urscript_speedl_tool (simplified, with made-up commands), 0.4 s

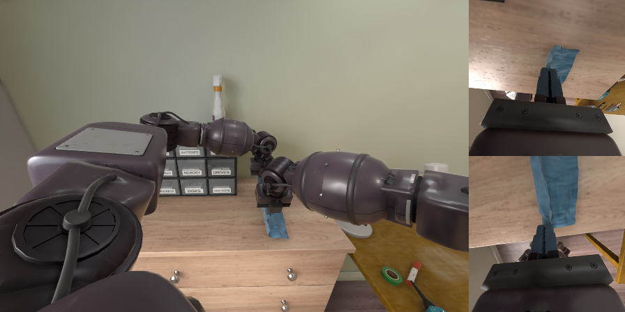R 112 371 431, 0 93 37, 100 0 2, 2. L 110 374 580, 0 100 1, 100 0 0, 2. Camera 498, 0 40 92, 100 0 0

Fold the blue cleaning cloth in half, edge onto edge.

right: speedl(in_tool([-0.019, -0.047, 0.050, 0.00, 0.00, 0.00]), a=5)
right: rq_move(255)
left: speedl(in_tool([-0.002, -0.047, 0.049, 0.00, 0.00, 0.00]), a=5)
left: rq_move(255)
